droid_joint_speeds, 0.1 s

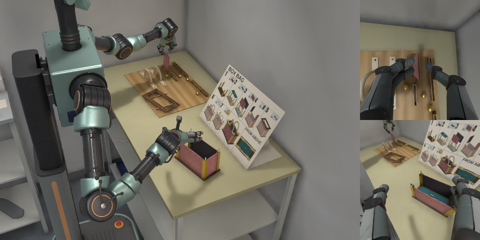R joints -21 46 137 70 -48 60, 412 -152 216, 50 71 -50, 82 -58 0, 126, tips 0 -75 146, 12 74 147, -12 74 147. L joints 48 31 43 -6 -78 165, 610 648 139, 10 51 -85, 99 5 14, 22, tips 0 20 146, 12 -19 146, -12 -19 146. Torso joints 804. Base. Camera -24 -1297 1251, 27 73 -62, 94 -34 1

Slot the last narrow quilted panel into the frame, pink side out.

[0.00, 0.00, 0.00, 0.00, -0.01, 0.00, 0.00, 0.000, 0.000, 0.000, 0.000, 0.000, 0.000, 0.000, 0.000, 0.000, -0.04, -0.02, -0.10, 0.01, 0.16, -0.04, 0.83, 0.000, 0.000, 0.000, 0.000, 0.000, 0.000, 0.000, 0.000, 0.000, 0.000, 0.000, 0.000, 0.00]
